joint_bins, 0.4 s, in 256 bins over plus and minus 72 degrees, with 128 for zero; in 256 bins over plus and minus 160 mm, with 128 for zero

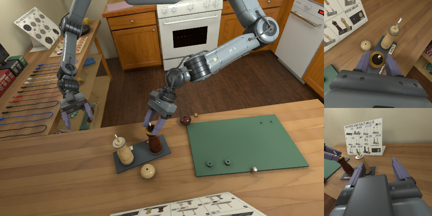R joints 15 43 -41 87 -9 15 38, 580 -171 186, 70 69 -18, 70 -71 0, 78. L joints 26 41 -54 104 -25 -39 -118, 532 110 158, 60 -36 -71, -51 -86 0, 46. Torso joints 700. Base. Camera 898 328 686, -64 -28 -71, -29 95 -11

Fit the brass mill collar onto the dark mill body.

128 128 128 128 128 128 128 212 127 128 127 126 130 129 126 156 128 128 128 128
